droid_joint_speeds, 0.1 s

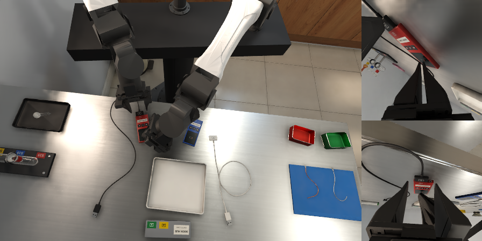R joints 23 8 125 11 99 13, 421 -164 26, 60 8 -80, -13 99 1, 47. L joints 37 59 54 21 65 26, 508 -144 20, 27 -72 -64, 45 68 -58, 4. Camera 685 -70 588, -36 6 -93, 7 100 4

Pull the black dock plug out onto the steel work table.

[0.00, 0.16, 0.02, -0.19, 0.01, 0.00, 0.42, 0.00, 0.00, 0.00, 0.00, 0.00, 0.00, 0.95]
